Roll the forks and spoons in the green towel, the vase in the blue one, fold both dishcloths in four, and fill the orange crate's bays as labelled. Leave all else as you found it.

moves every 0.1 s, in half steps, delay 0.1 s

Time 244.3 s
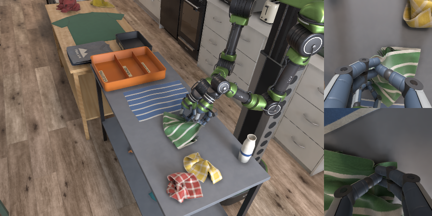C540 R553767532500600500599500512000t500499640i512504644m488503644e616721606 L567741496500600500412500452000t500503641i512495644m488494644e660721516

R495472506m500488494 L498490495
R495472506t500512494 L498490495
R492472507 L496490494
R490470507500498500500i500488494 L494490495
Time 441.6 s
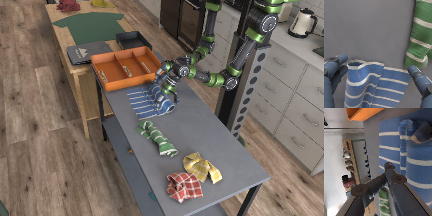C540 R502739587427559467554581525000t500518641i512521657m488521658e597727684 L522744533500600500415500447112t500565645i512437647m488436647e612722570

R490522484489500524500i500494499
R490524484489498524500m500495499
R490524484490498522500t500516487
R490524484490500522500
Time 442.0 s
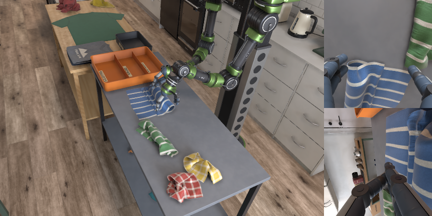C540 R500743584419546463541589520000t500518641i512521657m488522658e596727682 L523745533500600500415500447112t500565645i512437647m488436647e613722570

R489524486488500521500
R492520488490500517500t500516486
hold
hold
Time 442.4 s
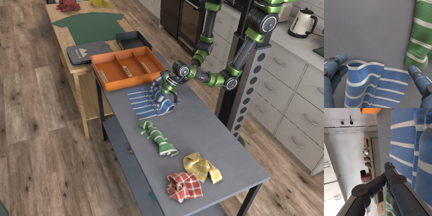C540 R498747581414532460529595514000t500517641i512520657m488521658e594727678 L523745533500600500415500447112t500565645i512437647m488436647e613722570

hold
hold
R502502501
R504504502t500517486
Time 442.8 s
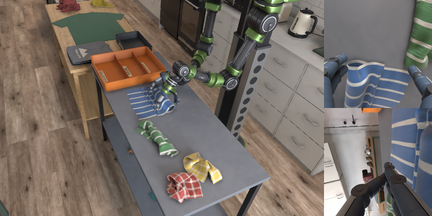C540 R498748580414531460528595513000t500517641i512520657m488521657e593726677 L523745533500600500415500447112t500565645i512437647m488436647e613722570

R504508502
R503508503
R503508503
R503506503
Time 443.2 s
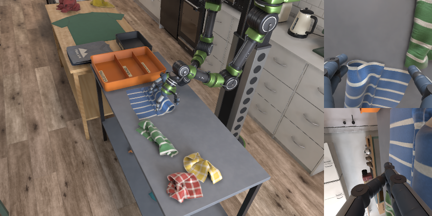C540 R498749580414531460528595513000t500517641i512520657m488521657e593726677 L523745533500600500415500447112t500565645i512437647m488436647e613722570

R505508503
R505508503t500517485
hold
hold
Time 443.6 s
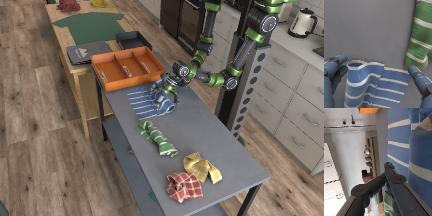C540 R499751581414531460528595513000t500517641i512520657m488521657e593726677 L523745533500600500415500447112t500565645i512437647m488436647e613722570

hold
R502500501
R502502501
R502502501
R502502501
hold
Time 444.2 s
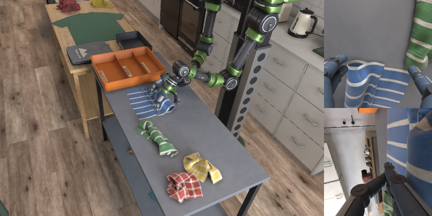C540 R499751581414531460528595513000t500517641i512520657m488521657e593726677 L523745533500600500415500447112t500565645i512437647m488436647e613722570

hold
Rt500518486i500493499m500496500
Rt500519487m500495499
Rt500520487i500492499m500494499
Rt500520487
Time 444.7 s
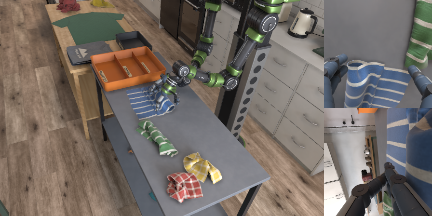C540 R499752581414531460528595513000t500518642i512520657m488521658e593726677 L523745533500600500415500447112t500565645i512437647m488436647e613722570

R503500503t500519487i500491499m500493499
R503502503t500519488m500492499
Ri500489498
R504504502i500487498m500491499
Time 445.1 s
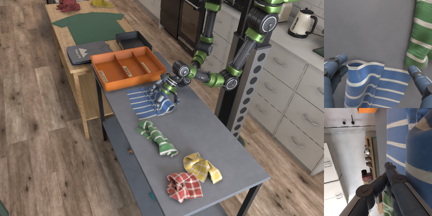C540 R499752581414531460528595513000t500520643i512521658m488522658e593726677 L523745533500600500415500447112t500565645i512437647m488436647e613722570

Rt500520485i500485497m500489499
Rt500516489i500484497m500490499
Rt500519487i500482496m500488498
Rt500520486i500482496m500486498
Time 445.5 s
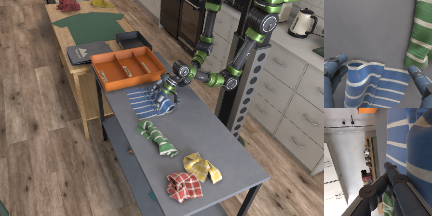C540 R499751581414531460528595513000t500521643i512520657m488523658e593726677 L523745533500600500415500447112t500565645i512437647m488436647e613722570

Rt500519487i500481495m500485497
Rt500517488
R503508503t500515489i500479494m500485497
R514508508i500477494m500483496
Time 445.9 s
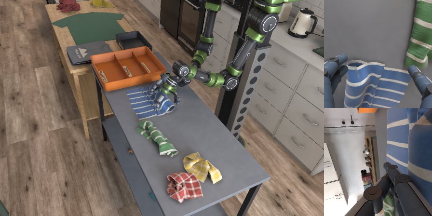C540 R499751581414532460529595513000t500522643i512519657m488521657e593726677 L523745533500600500415500447112t500565645i512437647m488436647e613722570

R525506513t500516488i500476493m500481496
R532506517t500517488i500476493m500480495
R532504517i500475493m500480495
R532504517i500475493m500479495
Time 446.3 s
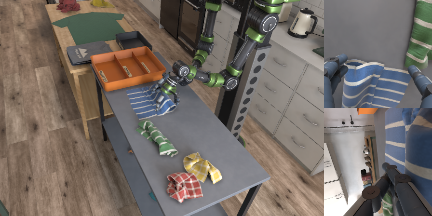C540 R503751582414532460529595513000t500521644i512516656m488518657e595727680 L523745533500600500415500447112t500565645i512437647m488436647e613722570

R532504517i500474493m500479494
R530504516m500478494
R530504516i500472492m500477494
R530504516t500516489i500485497m500477494
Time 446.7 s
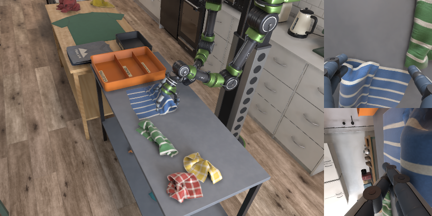C540 R508751585414532460529595513000t500521644i512517657m488516656e597727684 L523745533500600500415500447112t500565645i512437647m488436647e613722570

R528504515t500517488i500492498m500476493
R528504515t500516489i500492499m500474492
R528504515t500517488i500491498m500473492
R526504514i500490498m500473492
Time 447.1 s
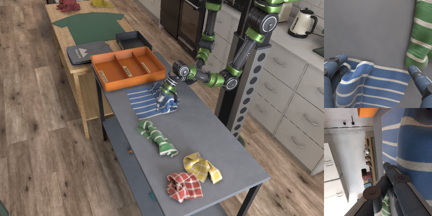C540 R513750587414531460528595513000t500521644i512519657m488516656e598726687 L523745533500600500415500447112t500565645i512437647m488436647e613722570

R526504514t500516489i500489498m500472491
R530506516i500487497m500471491
R530506516i500486497m500470490
R523506513t500517488i500485497m500470490
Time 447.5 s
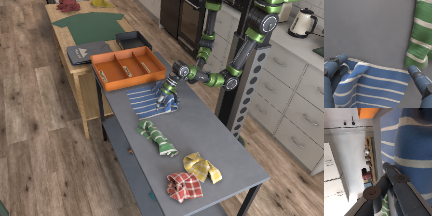C540 R517750589414531460528595513000t500521644i512517657m488515656e599726691 L523745533500600500415500447112t500565645i512437647m488436647e613722570

Ri500485496m500469490
Rt500521485i500483496
Rt500522484i500482495m500479494
Rt500526480m500490498
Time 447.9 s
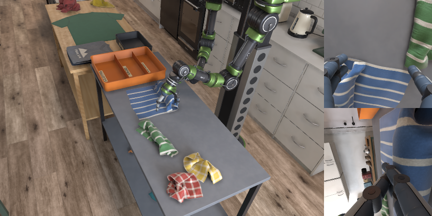C540 R519750590414531460528595513000t500520644i512516657m488514656e600726693 L523745533500600500415500447112t500565645i512437647m488436647e613722570

Rt500526479i500482495m500493499
Rt500528476m500493499
Rt500529476m500492499
R499510502t500530473i500480495
R490510498t500532471i500479495m500488498
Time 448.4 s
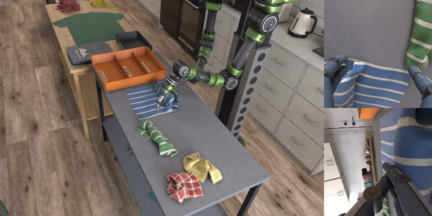C540 R519749590414531460528595513000t500523643i512517657m488520657e600726693 L523745533500600500415500447112t500565645i512437647m488436647e613722570

R479512493t500532470i500477494m500485497
R472512489t500534468i500476494m500483497
R472512489t500533467i500475493m500484497
R474512490t500533467i500473493m500483496
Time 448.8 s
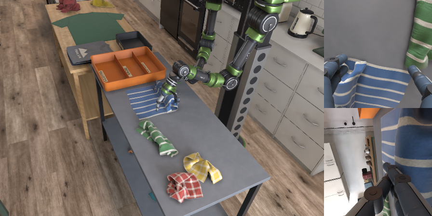C540 R516749589414531460528595512000t500524642i512518657m488520657e599726691 L523745533500600500415500447112t500565645i512437647m488436647e612722570

R476510491t500533467i500472492m500482496
R476510491t500523481i500471492m500481495
R476510491t500515488i500469491m500475493
R474510490t500513490i500468491m500475493
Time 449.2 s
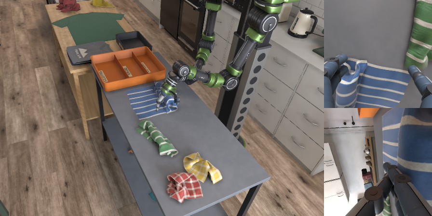C540 R511750586414531460528595513000t500525641i512518657m488518657e598726687 L523745533500600500415500447112t500565645i512437647m488436647e613722570

R474508490t500514490i500470491m500476493
R481506493t500517488i500487497m500477493
Ri500494499m500480494
Rt500517488i500495499m500479494
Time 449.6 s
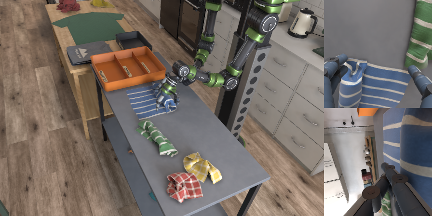C540 R507751585414531460528595513000t500520644i512515657m488513656e597727684 L523745533500600500415500447112t500565645i512437647m488436647e613722570

Rt500516489
Rt500516489
R500504500i500491498m500476493
R491504496i500490498m500475492
R482504492t500516488i500489498m500474492
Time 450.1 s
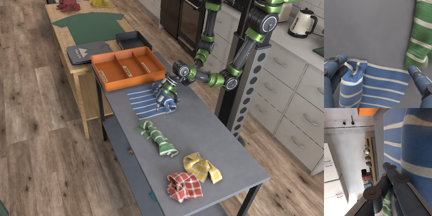C540 R506751584414531460528595513000t500522643i512518657m488515656e597727683 L523745533500600500415500447112t500565645i512437647m488436647e613722570

R472506489i500488498m500489498
R468506488t500516489i500487497m500494499
R467506485t500517488i500486497
R469508486i500484497
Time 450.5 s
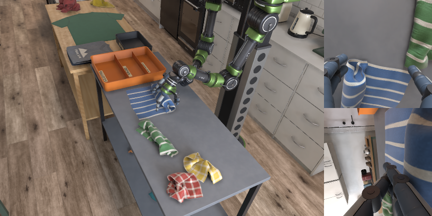C540 R502751582414531460528595513000t500522643i512518657m488517657e595727680 L523745533500600500415500447112t500565645i512437647m488436647e613722570

R470510488t500515490i500483496m500489498
R474510490
R476510489i500478494m500487497
R478510490t500516489i500480495m500486497
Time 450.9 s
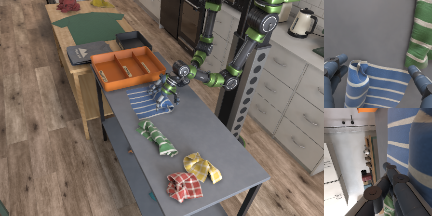C540 R497752580414531460529595513000t500523643i512517657m488518657e592726675 L523745533500600500415500447112t500565645i512437647m488436647e613722570

R478510490t500515490i500479494m500485497
R477510492m500485496
R477510492t500516489i500478494m500483496
R477510492t500515490i500476493m500482496
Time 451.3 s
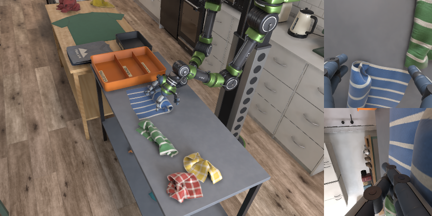C540 R492752578414532460529595513000t500522643i512516656m488517657e590726672 L523745533500600500415500447112t500565645i512437647m488436647e613722570

R478510490i500475493m500483496
R478510490i500474492m500482495
R478510490t500516489i500476493m500480495
R478510490t500515490i500475493m500480494
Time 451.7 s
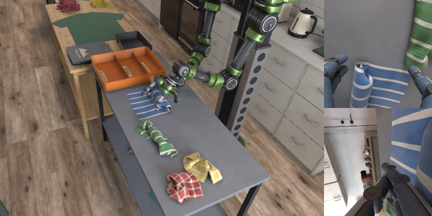C540 R488753576414532460529595513000t500522643i512515656m488516657e587725668 L523745533500600500415500447112t500565645i512437647m488436647e613722570

R478510490t500516488m500480495
R476510491t500515490i500474492m500479494
R477510492t500517488i500472491m500479494
R480508491t500516489i500471490m500478494
